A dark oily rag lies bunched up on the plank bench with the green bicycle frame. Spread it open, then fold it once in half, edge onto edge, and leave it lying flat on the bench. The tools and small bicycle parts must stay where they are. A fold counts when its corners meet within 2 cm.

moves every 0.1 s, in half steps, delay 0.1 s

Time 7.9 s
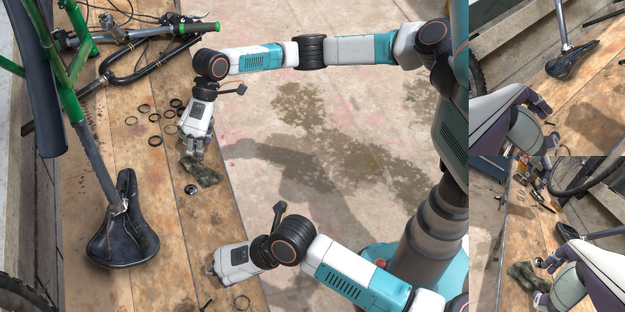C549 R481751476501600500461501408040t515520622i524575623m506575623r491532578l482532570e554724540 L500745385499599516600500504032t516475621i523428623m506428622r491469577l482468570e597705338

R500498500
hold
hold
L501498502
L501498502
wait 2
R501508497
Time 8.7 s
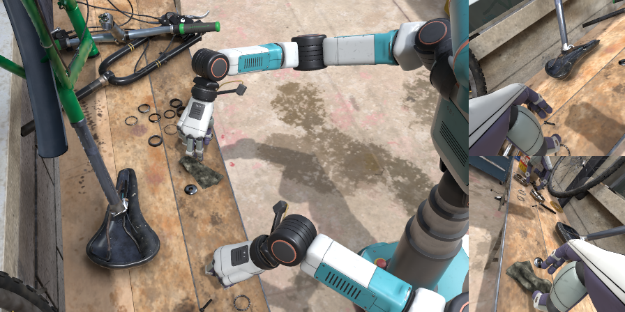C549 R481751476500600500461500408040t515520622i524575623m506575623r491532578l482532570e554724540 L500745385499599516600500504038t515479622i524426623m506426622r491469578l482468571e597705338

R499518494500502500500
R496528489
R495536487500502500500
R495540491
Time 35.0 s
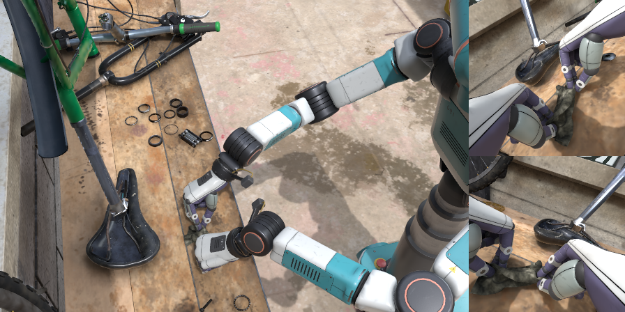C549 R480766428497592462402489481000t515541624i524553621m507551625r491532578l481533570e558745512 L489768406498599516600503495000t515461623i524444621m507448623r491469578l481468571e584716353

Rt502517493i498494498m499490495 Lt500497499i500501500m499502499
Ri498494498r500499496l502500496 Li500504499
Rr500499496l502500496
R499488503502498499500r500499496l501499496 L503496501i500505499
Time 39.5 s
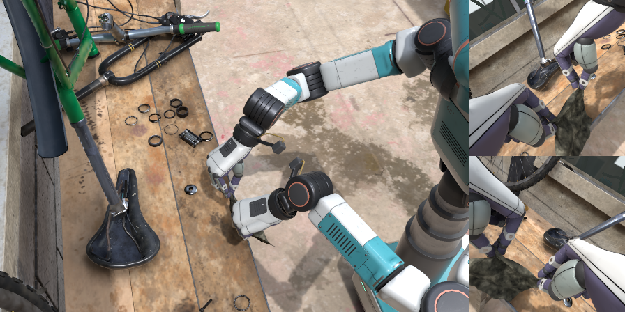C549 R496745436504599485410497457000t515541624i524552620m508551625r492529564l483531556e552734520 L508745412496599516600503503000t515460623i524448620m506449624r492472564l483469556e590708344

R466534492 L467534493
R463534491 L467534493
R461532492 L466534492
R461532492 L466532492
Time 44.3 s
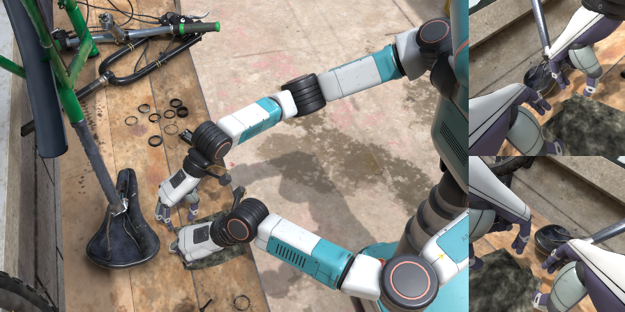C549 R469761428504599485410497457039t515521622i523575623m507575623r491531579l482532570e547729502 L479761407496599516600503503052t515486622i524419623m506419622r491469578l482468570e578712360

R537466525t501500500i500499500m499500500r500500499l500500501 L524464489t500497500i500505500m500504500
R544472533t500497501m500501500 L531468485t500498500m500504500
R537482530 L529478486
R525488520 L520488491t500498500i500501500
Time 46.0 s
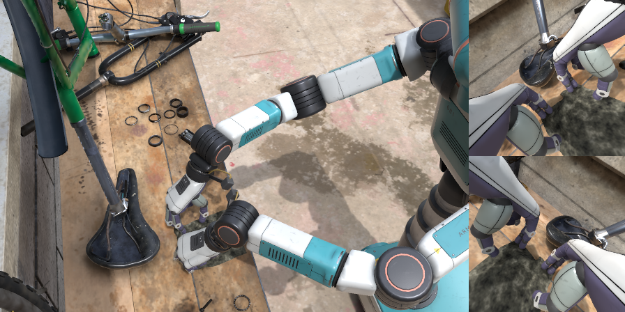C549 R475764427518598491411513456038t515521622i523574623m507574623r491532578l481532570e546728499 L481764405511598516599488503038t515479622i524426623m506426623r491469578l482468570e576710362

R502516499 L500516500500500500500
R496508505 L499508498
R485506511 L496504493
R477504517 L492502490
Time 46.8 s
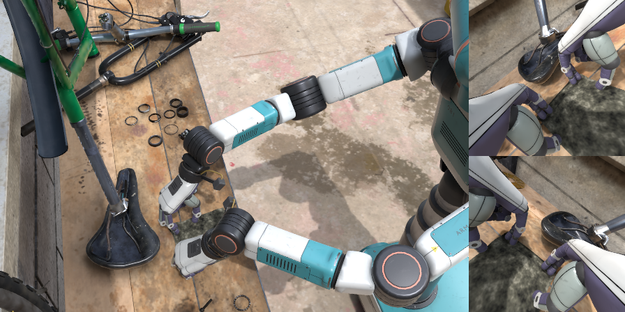C549 R470767429517598491411512456037t515521622i523574623m507572622r491532578l481532570e546727498 L480767403511598516599488503037t515479622i524426623m506428622r491469578l482468570e575712364

Rm499505501 Lm500496502
hold
R500494504500502500500m499506502 L502494499500500500500m500495502
R503478505497502504500 L504478500500500504500
R515458510496500509500 L512460500499500510500
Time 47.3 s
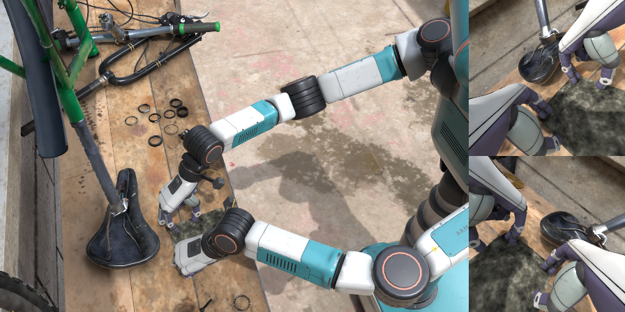C549 R470766430517598491410511457039t515521622i523574623m506576623r491532578l481532570e546727498 L480767402511598516599489503039t515479622i524426623m506425624r491469578l482468570e575712364

R534442516495500512500m501498499 L525444504499500514500m500501499
R544446521493500513500m501497499l501500500e512516567 L536446507501500513500m500502499
R546462525495500512500 L542460509501500513500
R539478522496500509500 L536474507501500511500
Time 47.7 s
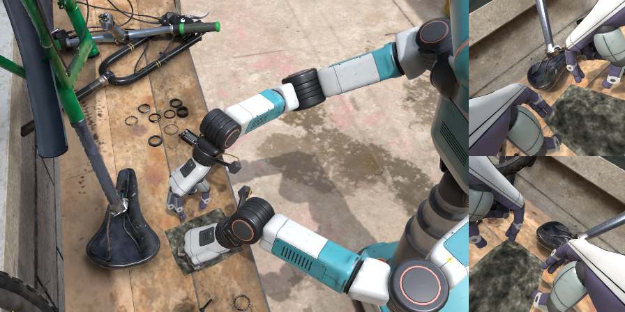C549 R477756433508599486410501457039t515521622i523574623m506575623r491532578l482532570e547730509 L485756403501599515600499503039t515479622i524426623m506425623r491469578l482468570e580709356

R530486513497500506500m500499500 L528486505501500506500m500501500
R518492508 L515492503
R507498505
L501498502500500500500
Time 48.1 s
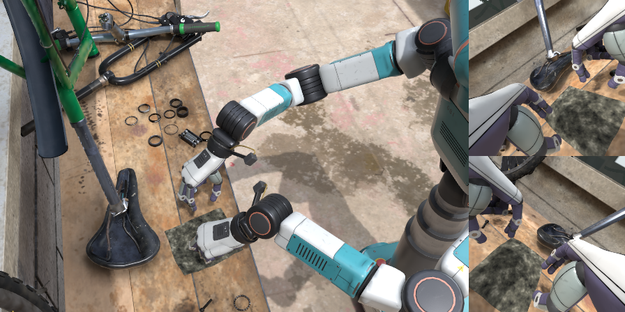C549 R482753436503599485410497457038t515521622i523574623m506574623r491532578l482532570e550733517 L490753405496599516600503503038t515479622i524426623m506426623r491469578l482468570e585709350

hold
L503500501
hold
R492508493500494500500 L497512504500494500500
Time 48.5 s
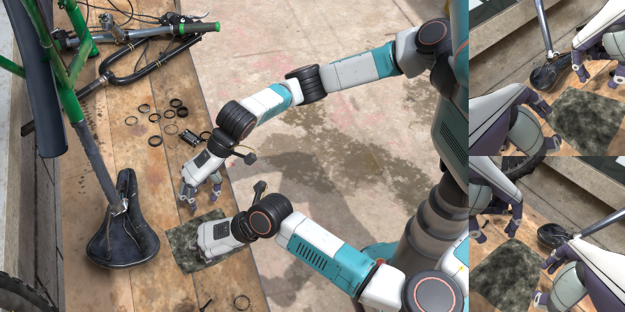C549 R482754436504599485410497457038t515521622i523574623m506574623r491532578l482532570e550733517 L490753405496599516600503503038t515479622i524426623m506426623r491469578l482468570e585709350

R479528482500484500500 L491530512500484500500
R473544476500478500500 L488546516500480500500
R479550482498478501500 L492548511500478500500
R490542490498484501500 L497540506500482500500
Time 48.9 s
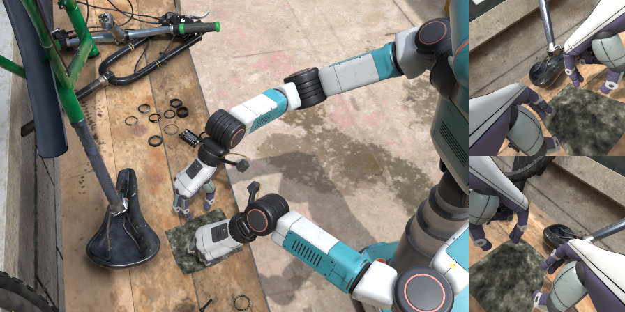C549 R478760432506599485416497446038t515521622i523574623m506574623r491532578l482532570e549733513 L488761407495599515599503515038t515479622i524426623m506426623r491469578l482468570e583712353

R496532497500492500500 L499528503
R499522498 L500520500
R502516499 L502518499
R502512499 L500514500
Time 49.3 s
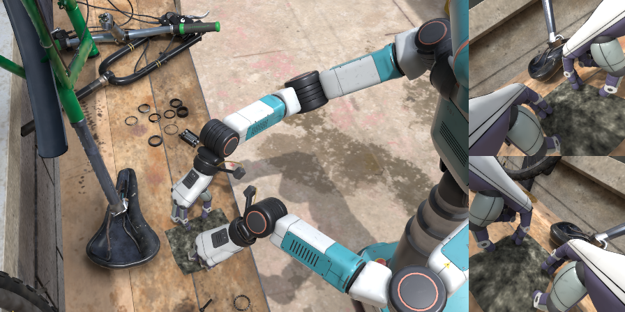C549 R477767431507599485419497441038t515521622i523574623m506574623r491532578l482532570e550734511 L488767407494599515598503520038t515479622i524426623m506426623r491469578l482468570e582716356

R501508502 L500508500
R501508502 L502506499
Rt500501500
Lt499500500
hold
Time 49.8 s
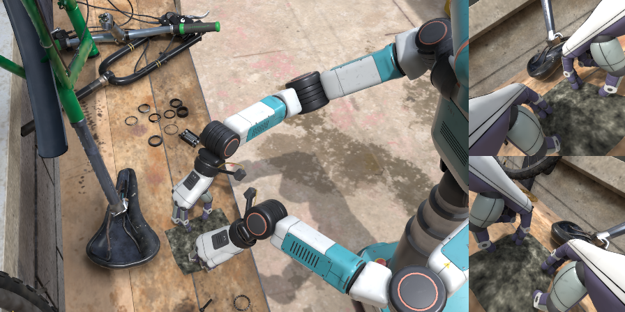C549 R477768432507599485419497441038t515521622i523574623m506574623r491532578l482532570e550735511 L488768407494599515598503520038t515479622i524426623m506426623r491469578l482468570e582716356

hold
Rt500503500i500498500m500496500 Lt499497500i500503500m500504500
Rt500505500i500496500m500495500 Lt500495500i500505500m500506500
Rm500495500
Rt500505500i500497500m500495500 Lt500495500i500505500m500506500
Rt499504500i500497500m500495500 Lt499496500i500505500m500506500
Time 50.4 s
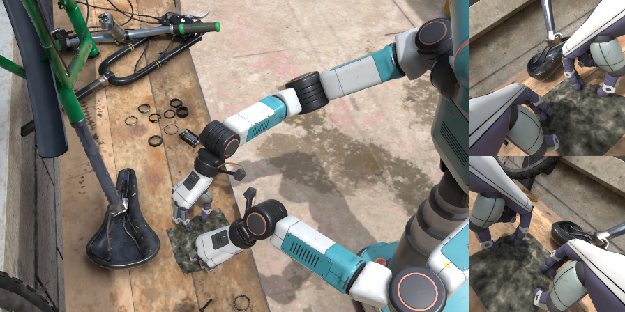C549 R477768431507599485419497441031t516524622i523570623m506570623r491532578l482532570e550735511 L488768407494599515598503520030t516475622i524431623m507430623r491469578l482468570e582717356

Rt499504500i500497500m500495500 L502504499500500500500t499496500i500505500m500507499
Rt499504500i500497500m500495500 Lt500496500i500505500m500507499
Rt500505500i500497500m500495500 Lt500496500i500505499m500507499
Rt500505500i500497500m500495500 L500504500t500496500i500505499m500505500
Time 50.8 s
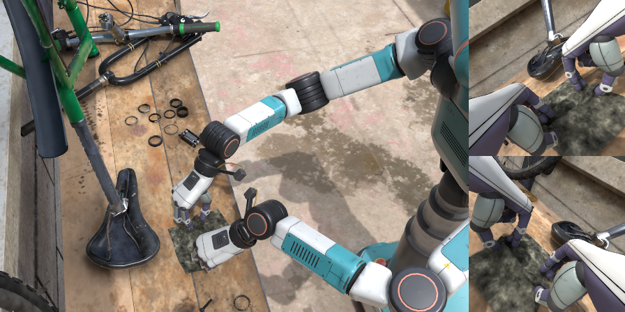C549 R477768431506599485419496441023t515528622i523567623m506564623r491532578l482532570e550735511 L488768407493599515598504520019t515471622i524437623m507437623r491469578l482468570e582717356

Rt500505500i500497500m500494500 Lt500496500i500504499m500505500
Rt500505500i500496500m500494500 Lt500496500i500501500m500505500
Rt500505500m500494500 Lt500495500m500505500
Rt500504500i500496500m500494500 Lt499495500m500505500
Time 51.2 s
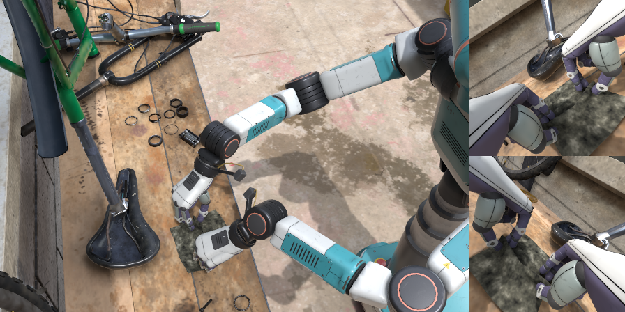C549 R477768431506599485419496441012t515534622i523563623m507559623r491532578l482532570e550735511 L488768407493599515598504520010t516466622i524441622m507442623r491469578l482468570e582717356

Rt499504500i500496499m500494500 Lt499495500i500501500m499505500
Rt499504500i500495499m500494500 Lt500495500i500503500m499506500
Rt500505500m499494500 Lt500495500i500504499m500506500
Rt500505500i501500500m499493499 Lt500495500i500504499m500506500
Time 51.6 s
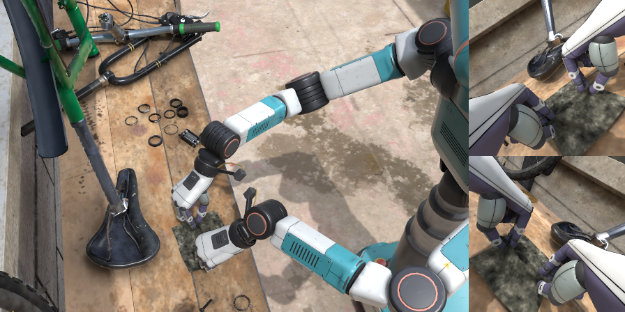C549 R477768431506599485419496441002t515538622i523558622m507554624r491532578l482532570e550735511 L487768407493599515598504520001t515461622i524442622m506447624r491469578l482468570e582717356

Rt500505500i500498500 Lt500494500i500504499
Rt500506500i500496499 Lt500493499
Rt500507499i500495499m500496499 Lt500498498i500504499
Rt500505499i500496499 Lt500498498i500505499
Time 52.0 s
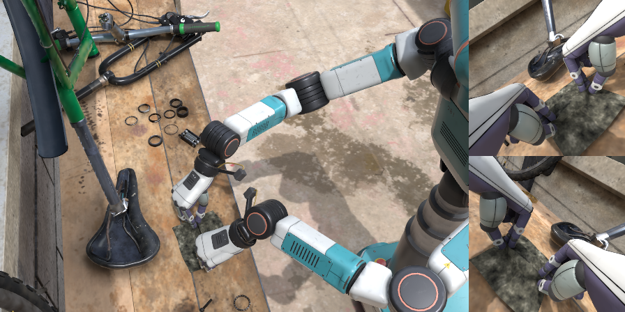C549 R477767431506599485419496441000t515540624i524556621m506552625r491532578l482532570e550735511 L488768407493599515598504520000t515460624i524445621m507448625r491469578l482468570e582716356

Rt500503498i500495499m500496498 Li500505498
Ri500495498 Lt500496499m500505498
Ri500494498 Lt500491497i499502499m499507497l501500500
Rt500508497i499498499m499494497 Lt501486495i498504499m499509496r500501496l501500497
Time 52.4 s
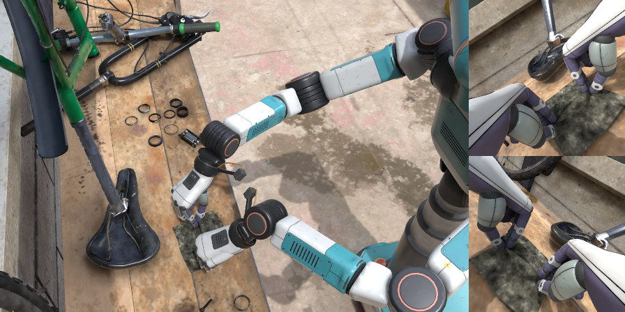C549 R477768431506599485419496442000t515539623i525553621m507552624r491532578l482532570e550735511 L487768407493599515598504520000t515462623i525448620m507449625r491469578l482468570e582716356

Rt501513496i498497499m499492497r500499497l501500498 Lt501483493i498505498m498510495l502501496
Rt501517493i497495498m498490495r500499496l502499496 Lr500501496
Rr500499496 Lr500501496l502500496
Rr500499496l502499496 Lr500501496l501500496
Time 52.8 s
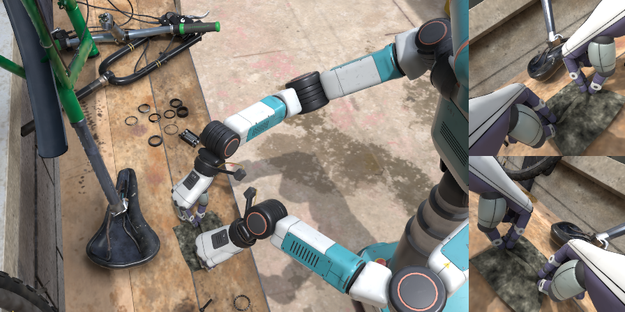C549 R477768431506599485419496441000t515540623i524553620m506552624r491531576l482531567e550735511 L487768407493599515598504520000t515461623i524448620m506450624r491470575l483469566e582716356

Rr500499496l501499496 Lr500501496
R500510504r500499496 Lr500501496l501501496
Rr500499496l501500496 Lr500501496l501500496
Rr500499496l501500496 Lr500501496l501500496
R500500504r500499496 L503498498r500501496
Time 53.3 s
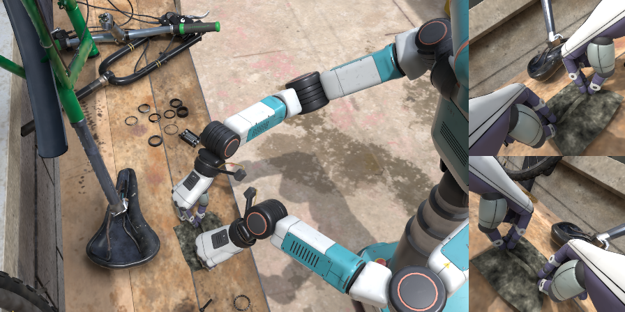C549 R477768431506599485419496441000t515541623i524552620m505551624r492529571l483530562e550735511 L488768407493599515598504520000t515461623i524448620m506450624r492471570l483469560e582716356

R500480504r500499496l500500497 L503480498r500500496l500500498
R499466503r500500496 L502466499r500500496
R501464502t501514494m500491496r500500496 L500464500t501486495i498504499m500508496
R503480501t501510496i499497499m501493497l501501500 L501478502t501490497i499503500m500507497
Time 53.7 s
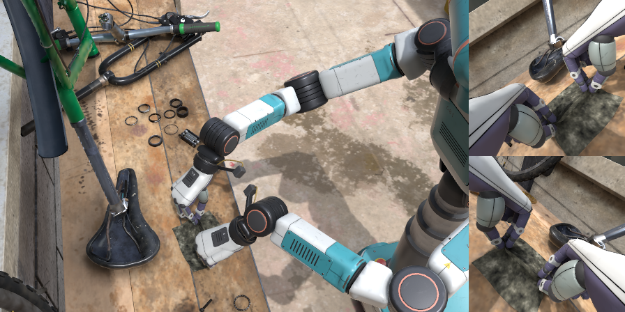C549 R477764431507599485419497442000t515541623i524552620m505551624r492528567l483530558e549733511 L488764407493599515598504520000t515461623i524448620m506450624r492471566l483469557e582715355

R500492500t501509497m501494498r500501498l501501502 L500490500t500491497i499502499m500506497r500499499l501500503
R500496500r500501500l501501503 Lr500499501l500500504
Ri499497499r500501501l500500504 Ll500500505
Rl500500504 Lr500499501
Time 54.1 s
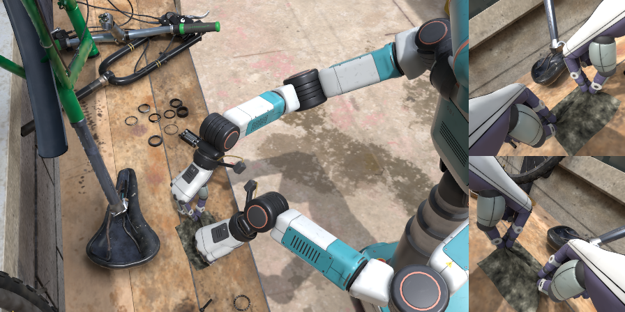C549 R477761432507599485419497442000t516540623i524553620m507551624r492529566l483531558e549732511 L488761407494599515598503520000t516461623i524448620m507449624r492471566l483469558e582713355

hold
R503490501500502500500r499500500 L503490501500502500500r499500500
R505474502500504500500 L503478501500504500500
R518458504500508500500 L511464503500508500500
R534452508500512500500r500500499 L525454504500512500500e511488483
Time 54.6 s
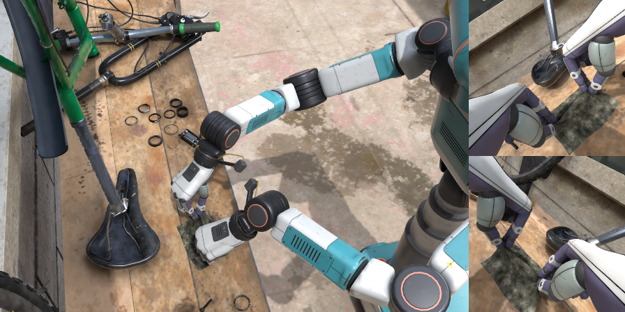C549 R478759432506599485418497443000t516540623i524553621m507551625r492530569l483531561e549732511 L488759407494599515598503519000t516461623i524448620m507449624r492470568l483469561e582712354

R552458512500512500500 L539454508500512500500e518490474
R562468516500512500500t500511496m498493497 L550466511500512500500
R562482516500512500500t500512495m498492496r500500497l501500500 L549478509500512500500
R555488513500510500500t500513495i499495499r500500496l501500498e514508529 L544486510500512500500t500490496i499503499m499507497r500500499
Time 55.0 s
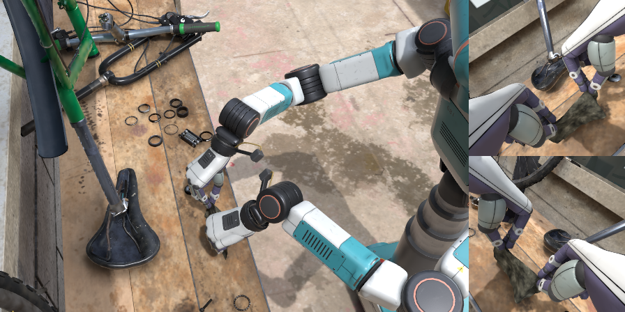C549 R487750434505599485413496450000t516540623i524553621m507551625r492530569l483531561e550733518 L496750409495599515599504510000t516461623i524448620m507449624r492470568l482469561e585710349

R543494511502508499500t501514494m499491495 L534492508500508500500t500491497m499506497
R529498507t501515494i499494498r500500496l501500498 L524496505500506500500
R513504502501502497500t501514494i499495498r500500496 L511504503501504497500
R500512500t500510496i499497499m500494497r500500497 L499514498
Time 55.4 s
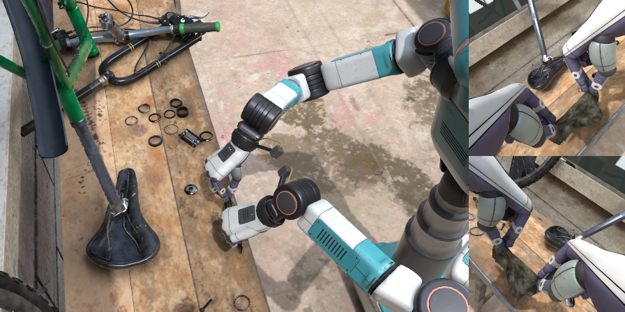C549 R497748437503599485410496456000t516541623i524552620m506551624r492530566l483531558e553735522 L503748411495599515600504504000t516461623i524448620m507449624r492470568l482469561e589709346

R486524496500500496500t500509496i499498499r499500500l501500502 L485524497502500495500
R476534493502500495500t500509497r499500501l501500503 L474534494502500495500
R466540492502500495500r499500502l501500504 L467538493502500495500
R461538492502500495500 L463540491502500495500
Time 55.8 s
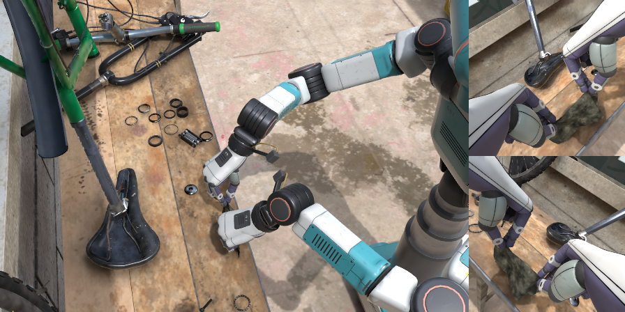C549 R494753436507599485410499456000t516541623i524553621m507551624r492529566l483531558e553736521 L500753410499599516600501503000t516461623i524448620m507449624r492470568l482469561e588710347

R457536492501500493500 L458536491501500493500
R453532490501500493500 L455532489501500493500
R452528488502500495500 L450528489502500495500t500490496m499507497
R450524489502500495500t500510496i499496499r500500499 L450524489502500495500t500491497
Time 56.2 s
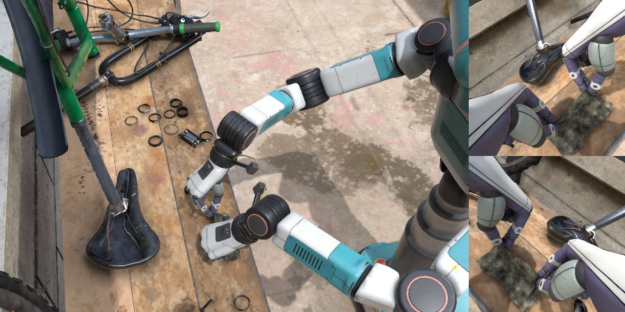C549 R485762434512598486410505456000t516541623i524554621m507551624r492529568l483530560e551735514 L492761408504598517600495503000t516461623i524448620m507449624r492470568l482469561e583712353

R453518490502500495500t500511496i499495499m499492497r500500498l501500500 L453518490502500495500t500490496r500500498
R458514491t500512495m499492496r500500497l501500499 L458514491t500488496i499504499m499508496r500500497l501500500
R468508492501502497500t500514494i499495498m499491496r500500496l501500498 L468508492501498497500t500490496i499503499m499507496l501500499
R479504496t500513495m499492496r500500496 L479504496t500491497i500502499m499506497
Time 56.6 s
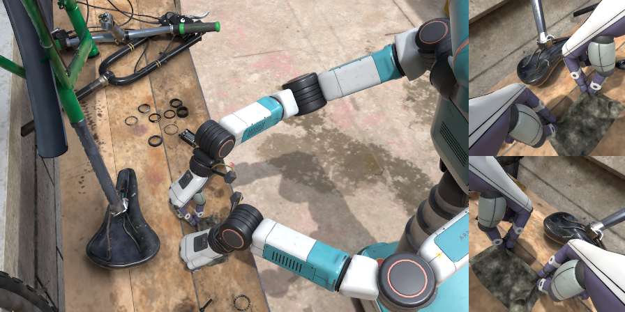C549 R475766431516598487411509456000t516541623i524553621m507551624r492529567l483530560e548731505 L481766406508598519600491503000t516461623i523448620m507450624r492470568l482469561e577713362

R487502498t500511496i499496499 L489500497r500500499l501500501
R497500499t499509497i499497499m499494497r500500499l501501501 L496500500
Rr499500501l501501503 Lr500500501l501500502
hold
